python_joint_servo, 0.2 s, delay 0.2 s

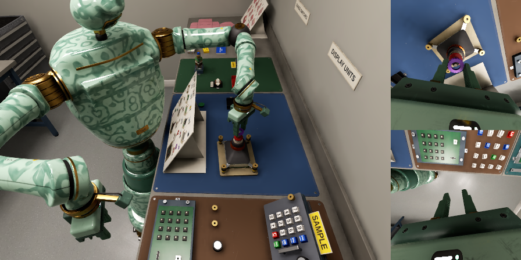R joints 108 47 -97 84 -120 116 117, 517 -299 312, 0 0 -100, 88 -47 0, 30. L joints 100 53 -105 104 119 -94 82, 457 275 188, 0 0 -100, 6 -100 0, 37. Torso joints 418. Base. Camera 837 -256 848, -55 44 -71, 66 75 -5
right.servo_j([1.890, 0.818, -1.690, 1.472, -2.086, 2.032, 2.035])
right.gripper.move(0.030)
left.servo_j([1.745, 0.925, -1.840, 1.813, 2.085, -1.649, 1.431])
left.gripper.move(0.037)
torso.move(0.418)
base.move(0.000, 0.000, 0.000)

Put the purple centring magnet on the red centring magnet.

left.servo_j([1.693, 0.918, -1.843, 1.802, 2.026, -1.602, 1.415])
left.gripper.move(0.031)
